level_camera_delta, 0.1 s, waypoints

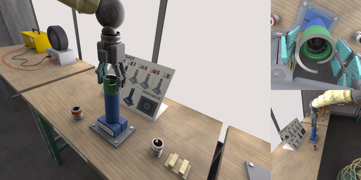R -72 260 462, 0 100 0, 87 0 -50, 72. Camera 520, 4 53 85, 100 -7 0

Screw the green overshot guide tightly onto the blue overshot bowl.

R500498498500449501500
